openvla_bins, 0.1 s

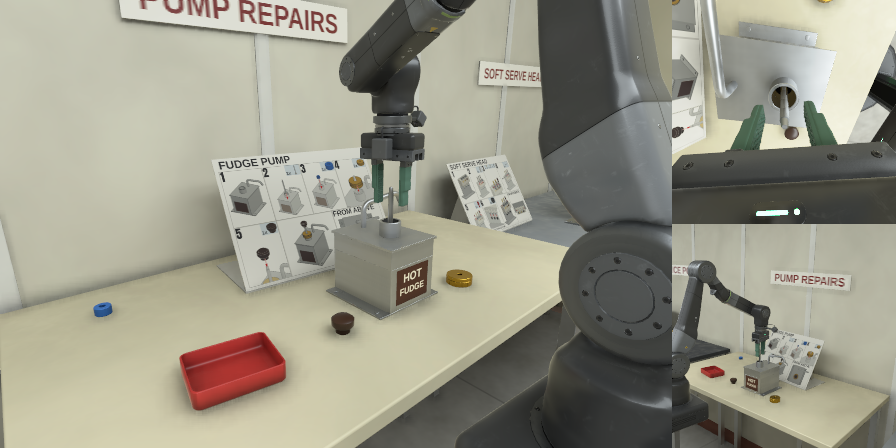R 104 -50 771, 2 96 27, 79 16 -59, 44. Base. Camera 373, -1 -96 -28

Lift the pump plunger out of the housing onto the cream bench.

128 128 128 128 128 128 101 128 128 128
